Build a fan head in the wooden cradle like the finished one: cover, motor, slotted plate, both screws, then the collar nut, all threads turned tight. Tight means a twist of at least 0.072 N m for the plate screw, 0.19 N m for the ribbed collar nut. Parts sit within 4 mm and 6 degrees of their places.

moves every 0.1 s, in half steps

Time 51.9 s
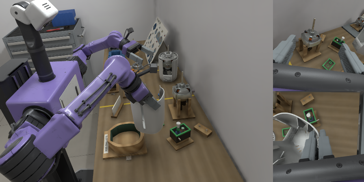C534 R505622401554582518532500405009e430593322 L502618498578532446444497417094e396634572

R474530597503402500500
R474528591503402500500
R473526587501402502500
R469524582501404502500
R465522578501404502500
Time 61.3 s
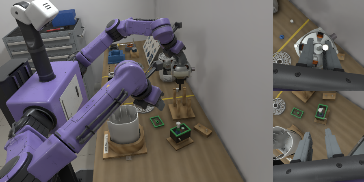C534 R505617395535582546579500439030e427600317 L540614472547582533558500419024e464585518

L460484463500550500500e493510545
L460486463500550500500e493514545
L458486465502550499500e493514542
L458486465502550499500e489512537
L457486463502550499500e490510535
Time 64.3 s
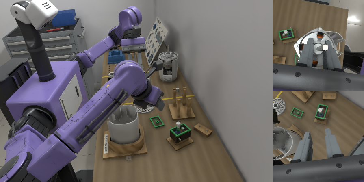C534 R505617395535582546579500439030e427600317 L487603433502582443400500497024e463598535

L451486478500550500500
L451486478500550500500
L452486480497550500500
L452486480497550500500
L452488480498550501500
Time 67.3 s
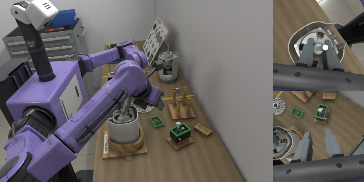C534 R505617395535582546579500439030e427600317 L469645424463582456423500564024e472618528

L498542501
L500524503
L500508503
hold
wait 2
L501494502
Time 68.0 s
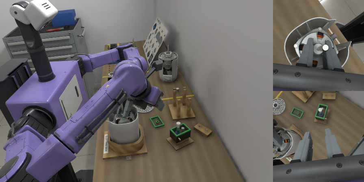C534 R505617394535582546579500439030e427600317 L469649424463582456423500564024e471621529

hold
hold
hold
hold
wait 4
L498500501500500500520
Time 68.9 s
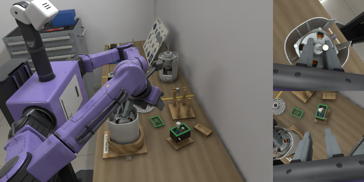C534 R505617395535582546579500439030e427600317 L469649424463582456423500564026e472621529

hold
hold
hold
L500496500
L500474500500498500500
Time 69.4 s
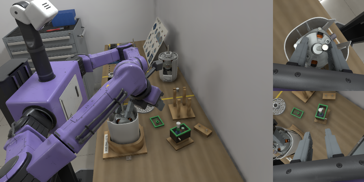C534 R505617395535582546579500439030e427600317 L469649424463582456423500564044e471621529

L504450502500494500504
L515446509502480499500
L528458518503466497504
L539474528503454497500
L544482534503450497503
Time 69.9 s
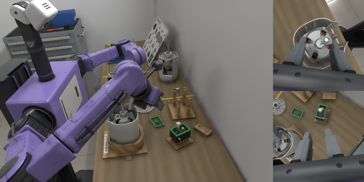C534 R505617395535582546579500439030e427600317 L473641427473583451412500548055e470617532

L545484536504448499500
L545486536506448498504
L543488537506448498500
L542490538506448498503
L540492539504448499500
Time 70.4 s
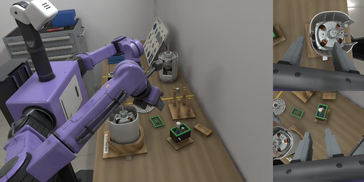C534 R505617395535582546579500439030e427600317 L482638435493585448401500513062e464614541

L541492541504448499504
L540494542504450499500
L538496544506450501503
L537498545506450501500
L535500546506448501504
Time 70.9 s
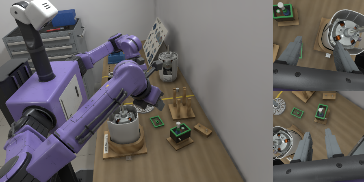C534 R505617395535582546579500439030e427600317 L489637443509587451402500481069e459612547

L534502547504448502500
L532504549504448502503
L528506550504450502500
L525510549504448502503e483502517
L522512549505448503500
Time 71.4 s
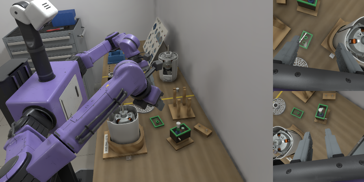C534 R505617395535582546579500439030e427600317 L496638453525588460415500447079e455611551

L521516550505448503504
L518518550505448503500
L514520551504450502503
L511524551503450503500
L509526549503450503503
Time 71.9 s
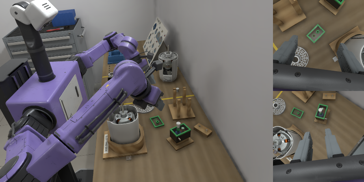C534 R505617395535582546579500439030e427600317 L499643464536590474443500418089e452612554

L507528549504448505500
L504528546504448505503
L501530546504448505500
L500532544503448503500
L497532544501448504500
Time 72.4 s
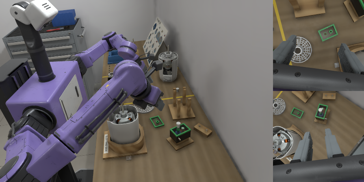C534 R505617395535582546579500439030e427600317 L500649473540591490476500403092e450612556

L496534542501448504500
L493534539501450504500
L491536539501450504500
L489536537499450506500
L489536537499448506500
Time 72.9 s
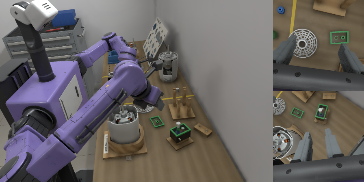C534 R505617395535582546579500439030e427600317 L499656481538593504512500401092e449613557

L488536536499448506500e503514500
L487538534499448506500
L485538533499448506500
L487538531498448504500
L486538530498450504500
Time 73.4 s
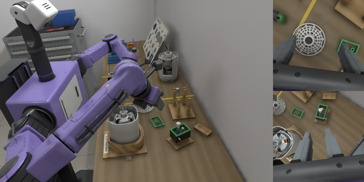C534 R505617395535582546579500439030e427600317 L496664488530594516548500412092e449616557

L484540528498450504500
L483540527498450504500
L483540524498450504500
L486538517497460503500
L489536512498472501500
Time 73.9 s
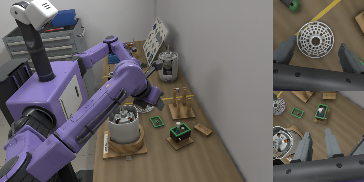C534 R505617395535582546579500439030e427600317 L493672493521595523574500433092e449618558

L495526507
L497514503500494500500
L500504500
hold
hold
L500522500500500500490
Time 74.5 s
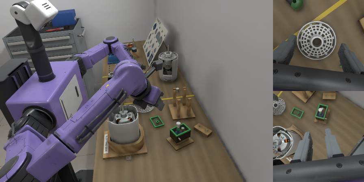C534 R505617395535582546579500439030e427600317 L492674494520595524577500436092e449620558

L500546500500500500475
L500572500
L500578500500500500497
L500570500
L500552500
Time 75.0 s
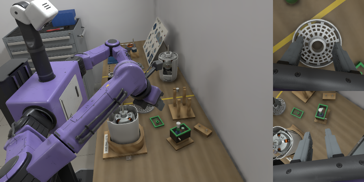C534 R505617395535582546579500439030e427600317 L493686494520595524577500436064e450624557

L500532500
hold
hold
hold
L500500500500500500460
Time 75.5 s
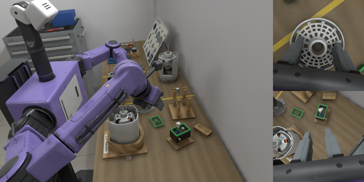C534 R505617395535582546579500439030e427600317 L493691494520595524577500436064e450626557

L499500498500500500460
L500500500500500500460
L500500500500500500490
L500498500500500500490
L500498500500500500490
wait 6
L498502501
hold
hold
hold
L500492500
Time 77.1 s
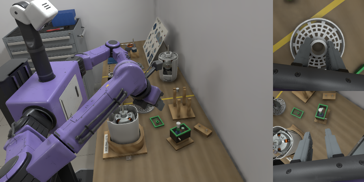C534 R505617395535582546579500439030e427600317 L492691494520595524577500436034e450626557

L500484500500502500500
L503472495500510500500
L508462488500524500500
L515442474500546500500e500484500
L521422459500566500500
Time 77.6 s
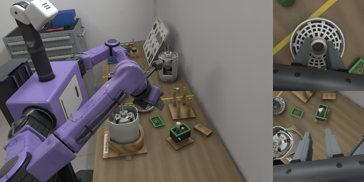C534 R505617395535582546579500439030e427600317 L494685492522595522569500428034e450623557

L522406448500582500500
L520398439500588500500
L518396436500592500500
L512396433500592500500
L508396431500592500500
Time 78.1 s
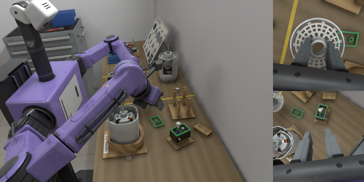C534 R505617395535582546579500439030e427600317 L497667482530595507522500403034e451616556

L501398429500592500500
L497398427500592500500
L490400425500594500500e521472475
L485402422497594500500e523470468
L476406421498594501500e528470461
